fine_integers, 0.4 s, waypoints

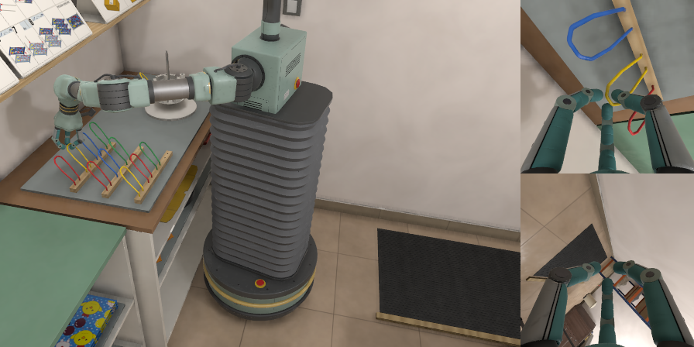R -90 -395 471, -62 -54 -57, -38 -42 82, 22, tips 0 -19 146, 16 10 147, -16 10 147. L 615 414 890, 25 5 -97, -94 -21 -26, 16, tips 0 16 146, 14 -8 147, -14 -8 147. Base. Camera -494 1366 1781, 29 -75 -60, -92 -39 5
-8979,-39536,47146,20542,-8532,-5259,2192,0,-1942,14645,1611,954,14687,-1611,955,14686,61492,41380,89039,-22826,18386,-2433,1562,0,1583,14615,1366,-796,14675,-1359,-804,14659,0,0,0

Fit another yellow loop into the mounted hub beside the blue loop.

-8980,-39532,47148,20552,-8531,-5263,2230,0,-1935,14645,1684,962,14680,-1686,965,14680,61579,41396,88842,-22826,18383,-2436,23,0,831,14675,581,-332,14696,-644,-339,14676,1,-3,3
